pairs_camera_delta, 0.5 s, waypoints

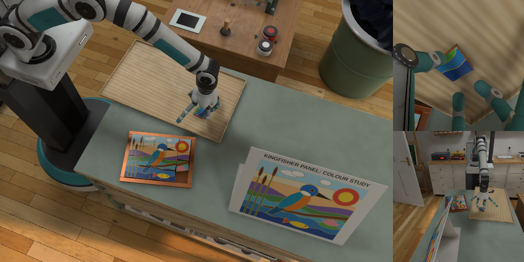R 27 -91 1225, -5 43 90, 78 58 -24, 51, tips 0 -39 146, 112 -36 129, 18 25 147, -18 25 147, -112 -36 129. Base. Camera 1113, 4 -43 -90

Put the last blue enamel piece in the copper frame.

position x=-4 y=+9 z=+19 rotation rx=-0.1 ry=-0.1 rz=+0.0 grip=-1 thumb thumb_x=+0 thumb_y=+0 thumb_z=+0 index index_x=+0 index_y=+0 index_z=+0 middle middle_x=+0 middle_y=+0 middle_z=+0 ring ring_x=+0 ring_y=+1 ring_z=+0 | base forward=+0 left=+0 turn_left=+0.0
